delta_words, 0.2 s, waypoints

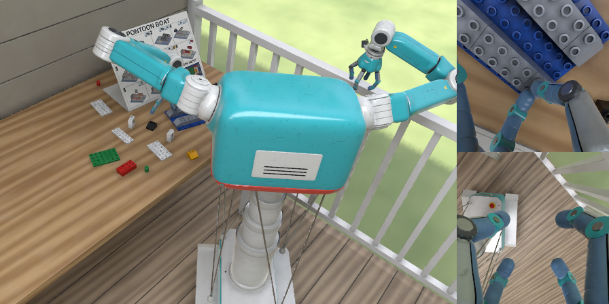R 577 861 1344, -1 99 12, 77 9 -63, 62, tips 0 -38 123, 38 0 123, 0 37 123, -38 0 123. L -110 1086 1398, 6 100 2, 51 -1 -86, 0, tips 0 7 122, 91 0 113, 0 -7 122, -93 0 112. Base. Camera 1134, 7 68 73, 99 -10 0

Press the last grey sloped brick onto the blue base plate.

R right 0 close 1t500500500i500500500m500500500r500500500 L right 1 up 3 tipaway 0 open 5t500503501i506500495m500497501r497500497 B500500500
